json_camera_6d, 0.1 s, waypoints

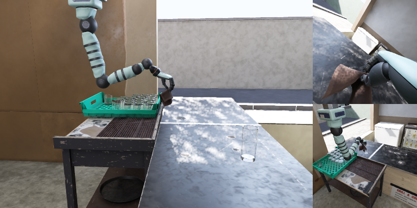R 90 -102 1678, 21 95 22, 98 -20 -6, 0, tips 15 41 123, 21 56 124, 5 54 126, -11 50 122, -29 51 109. Base. Camera 479, 0 -98 -22
{"arm": {"position": [0.090, -0.102, 1.678], "rotation": [0.008, -0.226, 0.974, 0.978, -0.202, -0.055], "gripper": 0.000, "thumb": [0.015, 0.041, 0.123], "index": [0.021, 0.056, 0.124], "middle": [0.005, 0.054, 0.126], "ring": [-0.011, 0.050, 0.122], "little": [-0.029, 0.051, 0.109]}, "base": [0.000, 0.000, 0.000]}

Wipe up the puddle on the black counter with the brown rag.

{"arm": {"position": [0.091, -0.101, 1.678], "rotation": [0.009, -0.226, 0.974, 0.978, -0.203, -0.056], "gripper": 0.000, "thumb": [0.021, 0.081, 0.098], "index": [0.019, 0.037, 0.115], "middle": [0.005, 0.038, 0.118], "ring": [-0.011, 0.050, 0.121], "little": [-0.029, 0.051, 0.109]}, "base": [0.000, 0.000, 0.000]}
